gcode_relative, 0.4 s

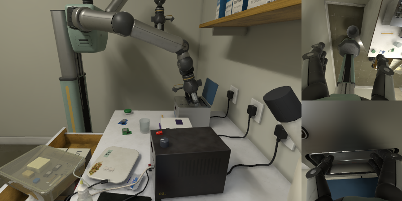R 703 -391 91, 30 1 -96, 0 100 0, 92, tips 0 -56 145, 23 53 147, 0 53 147, -23 53 147. L 517 -26 431, 0 0 -100, 0 -100 0, 126, tips 0 76 145, 23 -74 147, 0 -74 147, -23 -74 147. Camera 481 -1253 427, -2 94 -34, 100 2 0

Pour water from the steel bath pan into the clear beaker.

T1 G91 G1 X0.0 Y-0.1 Z0.0 A0.0 B0.0 C0.0 S117.8
T1 M100 (thumb) 0.0 -14.7 -4.0
T1 M100 (index) 0.0 2.8 0.3
T1 M100 (middle) 0.0 6.9 -0.8
T1 M100 (ring) 0.0 7.3 -0.8
